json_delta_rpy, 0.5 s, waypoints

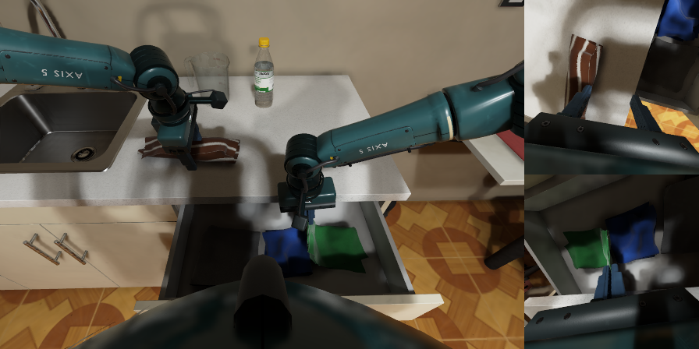R 418 -105 902, 2 -17 -99, -1 99 -17, 3. L 521 154 1022, 24 -5 -97, -97 1 -24, 70. Base. Head 0 48. Camera 108 0 1400, 67 0 -74, 0 -100 0

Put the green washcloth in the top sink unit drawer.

{"right": {"position": {"x": -4.4, "y": -53.6, "z": 1.9}, "rotation": {"roll": 6.2, "pitch": -0.1, "yaw": 0.0}, "grip": 0.03}, "left": {"position": {"x": 0.0, "y": 0.0, "z": 0.2}}, "head": {"pan": 0.0, "tilt": -0.1}}
